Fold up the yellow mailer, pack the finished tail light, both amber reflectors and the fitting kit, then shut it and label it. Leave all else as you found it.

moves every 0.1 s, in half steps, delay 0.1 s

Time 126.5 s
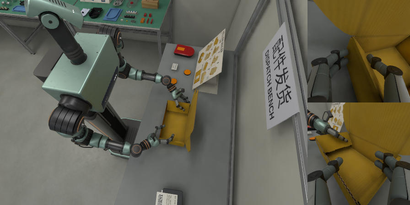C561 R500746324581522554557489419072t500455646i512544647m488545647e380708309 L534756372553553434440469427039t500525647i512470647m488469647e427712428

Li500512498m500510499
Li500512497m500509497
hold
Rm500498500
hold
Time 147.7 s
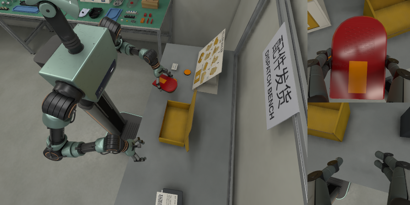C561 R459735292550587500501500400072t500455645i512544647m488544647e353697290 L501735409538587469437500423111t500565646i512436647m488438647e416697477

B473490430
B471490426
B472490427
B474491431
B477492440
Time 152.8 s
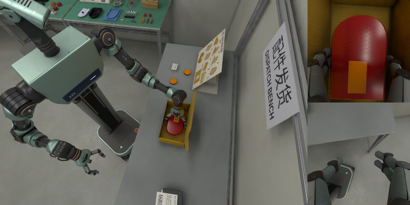C561 R399735276547587482464500407072t500455645i512544647m488544647e298697315 L515761344491593464403500525123t500571645i512431647m488431647e457705413

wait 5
L500486500
L500464502
L500440504
L498424506i500499500m500499500
L498414510
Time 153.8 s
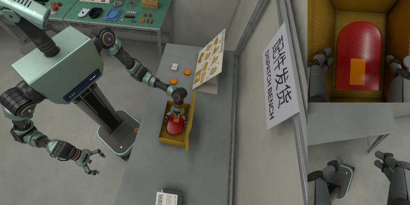C561 R399735276547587482464500407072t500455645i512544647m488544647e298697315 L515753344491593464403500525123t500571645i512432647m488431647e457704414

L498408514
L496428514
L496460508
hold
hold
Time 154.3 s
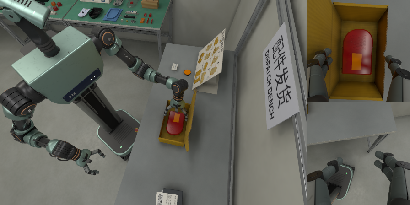C561 R399734276547587482464500407072t500455645i512544647m488544647e298697315 L515737347491593464403500525124t500571645i512431647m488430647e461702417

L500500502
L502496530502496500500t500491500i500509500m500508500
L504492578508492500500t500487500i500512500m500512500
L508492618516486502500i500512500m500511500
L515494630520482502500t500492500i500511500m500511500
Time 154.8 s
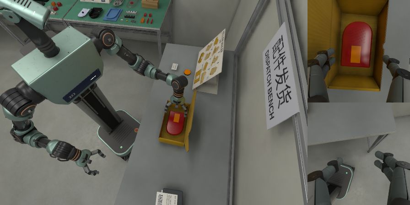C561 R399735275547587482464500407072t500455645i512544647m488544647e298697315 L515736356492594467402499522105t500561646i512440647m488440647e462702424

L521498630522480502500t500495500i500511500m500511500
L525502624522478500500t500495500i500505500m500504500
L529504624522474500500t500495500i500505500m500504500
L533508624520472498500t500497500i500501500m500500499
L535512624518470498500t500498501i500506500m500506500
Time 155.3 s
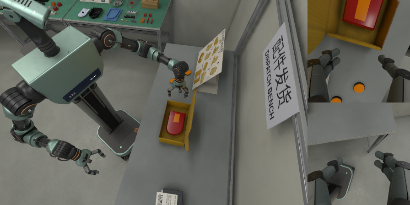C561 R399735276547587482464500407072t500455645i512544647m488544647e298697315 L522737389496599485400496501086t500553646i512451647m488449647e467689451

L537514622516468498500t500499500i500501500m500503500
L539514624512464498500i500501500m500502500
L541516622510462498500t500490500i500507500m500507500
L543516620508458498500t500497500i500499500m500499500
L542518618506456500500t500495500i500503500m500503500
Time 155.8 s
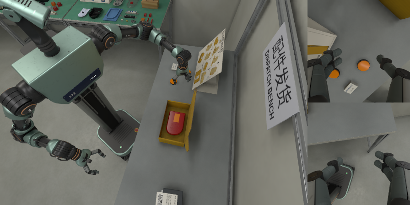C561 R399734276547587482464500407072t500455645i512544647m488544647e299697315 L532742421500600496405499470076t500548646i512456647m488455647e470667470

L542522618506454500500t500502499i500496500m500497500
L544526616504452500500
L546532614504456500500
L548538602502464502500t500501500
L538540578502474502500
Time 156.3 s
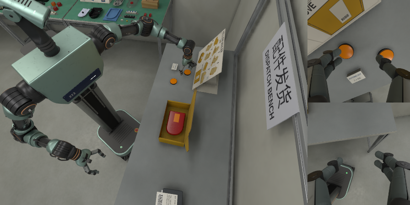C561 R399734276547587482464500407072t500455645i512544647m488544647e299697315 L544749451500600499424500435078t500548645i512453647m488453647e472661473

L518526542
L504508512502496500500
hold
L496496498500500498500
hold
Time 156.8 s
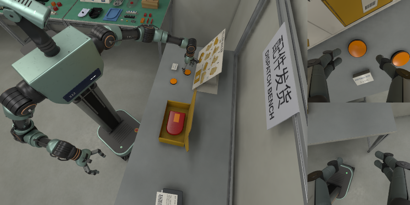C561 R399734276547587482464500407072t500455645i512544647m488544647e299697315 L548753459499600500431499428079t500549645i512452647m488453647e473669466

hold
L502524500
L504546502
L502554500502502500500
L500542500502502498500
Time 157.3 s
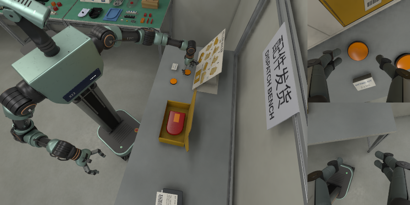C561 R399734276547587482464500407072t500455645i512544647m488544647e299697315 L549759459500600499430499428079t500549645i512452647m488453647e474673463

L498532500
L498522502
L498510502
L496506500
hold
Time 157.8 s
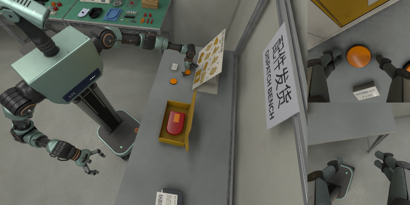C561 R398734276547587482464500407072t500455645i512544647m488544647e299697315 L549765459501600501430501429078t500549645i512453647m488453646e475677457

Lm500499500
Lt500495500i500504500m500504500
Lt500488500i500512500m500512500
hold
Lt500489500i500512500m500512500
Lt500488500i500512500m500512500
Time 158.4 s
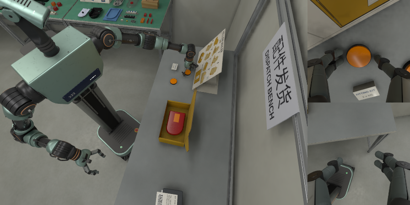C561 R399735276547587482464500407072t500455645i512544647m488544647e299697315 L549765459501600500430501429066t500542645i512459646m488460646e475677457

Lt500492500i500506500m500506500
Lt500496500i500502500m500502500
Lt500494499i500503499m500504499
Lt500491498i500505499m500506499
hold
Lt500490498i500507499m500508499
Lt500491499
hold
L496504500
L496494500
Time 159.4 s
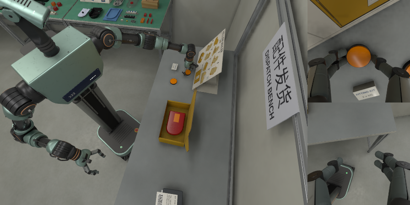C561 R399734276547587482464500407072t500455645i512544647m488544647e299697315 L549765459501600500430501429054t500536645i512466646m488466646e475677457

L496480498
L492458488500502500500
L482440472498504500500
L468432442496510500500
L458436416494514500500
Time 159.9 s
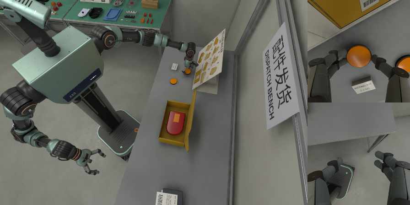C561 R399734276547587482464500407072t500455645i512544647m488544647e299697315 L548759457501600500429500430053t500536645i512466646m488466646e472673464

L452444394492518500500
L454456386492520500500
L455466380492520498500
L455472380492520498500
L455476378492520498500
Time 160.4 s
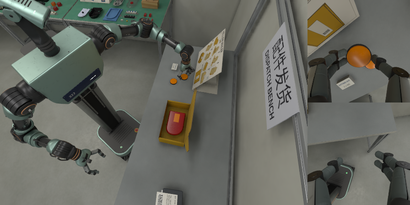C561 R399734276547587482464500407072t500455645i512544647m488544647e299697315 L537746431501600495419498441053t500536645i512466646m488466646e471664472

L459480380494518498500
L459482380496518498500
L461482378496520498500
L463484380496520498500
L463486374496518498500
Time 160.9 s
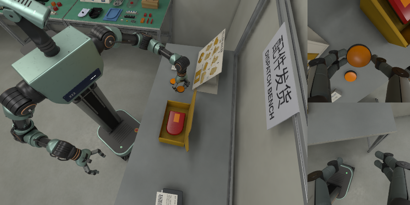C561 R399734276547587482464500407072t500455645i512544647m488544647e299697315 L527742400502599490410497456053t500536645i512466646m488466646e467683460

L465488376498518498500
L467488376498518496500
L469490376500518496500
L469494376500518496500
L471498374500518496500
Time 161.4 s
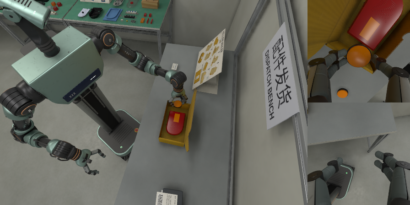C561 R399734276547587482464500407072t500455645i512544647m488544647e299697315 L519739368502599488404499471053t500536645i512466646m488466646e461702427

L473504374500518496500
L475516376500518496500
L476530386502518496500
L480548414500512498500
L486558442500508498500
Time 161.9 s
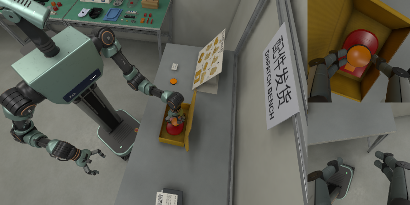C561 R399735276547587482464500407072t500455645i512544647m488544647e298697315 L513742336503599488401501487053t500536645i512466646m488466646e453703394

L494556474
L498540492
L500524502
hold
hold
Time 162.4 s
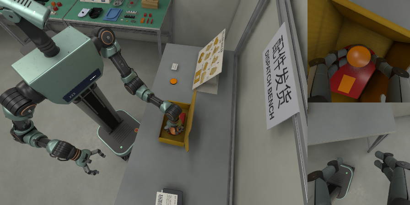C561 R399734276547587482464500407072t500455645i512544647m488544647e298697315 L512754328503599489400502491053t500536645i512466646m488466646e450702388

Lt500493499i500504500
Lt500494499i500502500m500506499
hold
Lt500497500i500501500m500503500
Lt500499500i500501500m500501500
Lt500501500i500499500m500498500
Lt500503500i500497500m500497500
Lt500504500i500495500m500496500
Lt500508500i500490500m500492500
Li500490500
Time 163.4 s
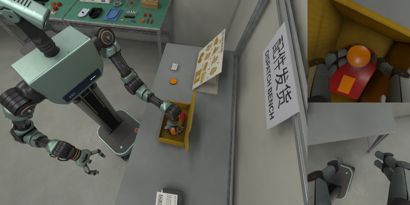C561 R399735276547587482464500407072t500455645i512544647m488544647e298697315 L512754328503599488400502491057t500539646i512465646m488464646e450702388

Li500493500m500493500
hold
Lm500499500
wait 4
L500498502
hold
hold
R500494502 L500494502
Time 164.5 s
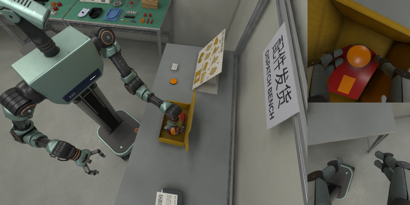C561 R399735276547587482464500407072t500455645i512544647m488544647e298697315 L512754328503599488400502491072t500545646i512456646m488456646e450702388

R500482502e502484500 L500482502e502482500
R498464502e500466500 L500464502e502464500
R498450502e500454496 L500450502e502454498
R498444502e500454492 L498446502e502454498
R500446502e500454492 L498446502e502454498
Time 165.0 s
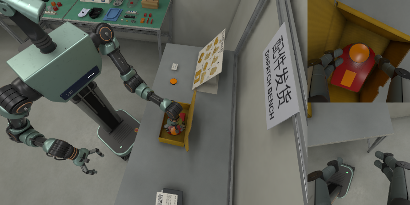C561 R399727276547587482464500407072t500455645i512544647m488544647e298691315 L512747328503599488400502491072t500545646i512456646m488456646e451696388

R500454502e502456498 L498454502e502456498
R500458502e502460502 L500460502e502456500
R498466502e504462512 L500468502e502456500
Re504478512 L500482502e500472500
L498494502
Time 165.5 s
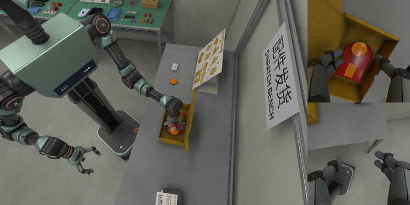C561 R399716276547587482464500407072t500455645i512544647m488544647e298680314 L512736328503599488400502491072t500545646i512456646m488456646e451685388

hold
hold
hold
L502498550500498500500t500504500i500496500m500496500
L506500598500494502500
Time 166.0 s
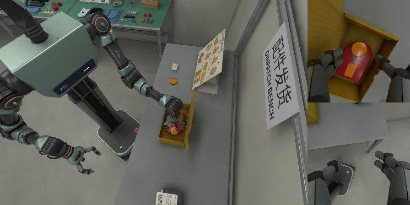C561 R399717276547587482464500407072t500455645i512544647m488544647e298679315 L512736328503599488400502491072t500545646i512456646m488456646e451684388

L509504628502490502500t500503500
L509502626502490502500
L507504626502490502500
R500498500 L509504622502488502500
L506506618504488502500
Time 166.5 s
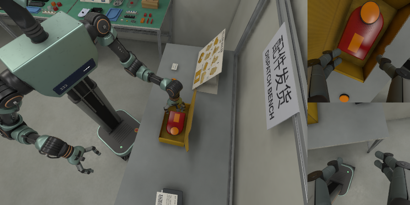C561 R399716276547587482464500407072t500455645i512544647m488544647e298679315 L514737360503599490402501482079t500548646i512453646m488453646e451689413

L506506618504488502500
L505508622504488504500
L505508624504488504500
L505510624504488502500
L505510622504488502500
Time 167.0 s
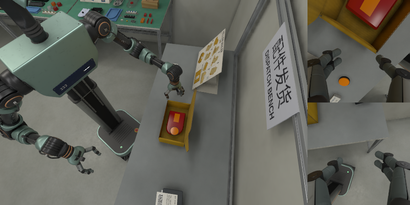C561 R399716276547587482464500407072t500455645i512544647m488544647e298679315 L515740390502600494404500472079t500548646i512453646m488453646e455682444

L503512620504488502500
L503516620506488502500
L503522620506488502500
L504528614504488502500
L506542612504488502500
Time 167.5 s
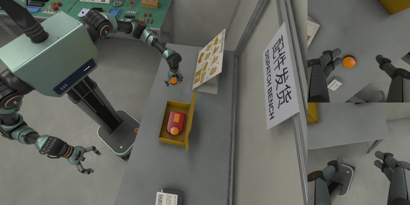C561 R399716276547587482464500407072t500455645i512544647m488544647e299679315 L516744421500600498408500462079t500548646i512453646m488453646e459662470

L508550596504492500500
L504536560502496500500
L500514524
hold
hold
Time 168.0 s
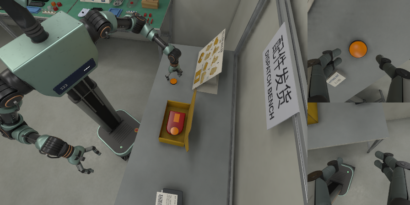C561 R399716276547587482464500407072t500455645i512544647m488544647e299679315 L518753438500600499410499457079t500548646i512453646m488453646e459656475

hold
hold
L498498498
L498498496
hold
hold
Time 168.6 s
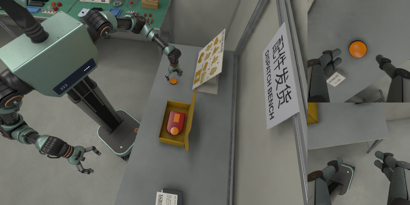C561 R399716276547587482464500407072t500455645i512544647m488544647e299679315 L518753437500600500410500457079t500548646i512453646m488453646e459656475

hold
L498524504
L500550508500498498500
L498558506
L498544502
